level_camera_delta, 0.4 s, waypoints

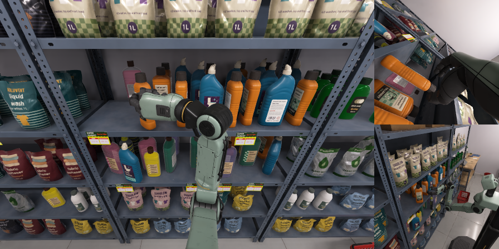R -120 190 492, -30 -4 95, -96 0 -30, 63, tips 20 15 148, 31 97 150, 9 98 150, -13 48 80. Base. Head 0 31. Camera 1513, 0 52 85, 100 0 0

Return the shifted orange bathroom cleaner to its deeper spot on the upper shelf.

R464463530501501500500t500500500i500500500m500500500r500501500
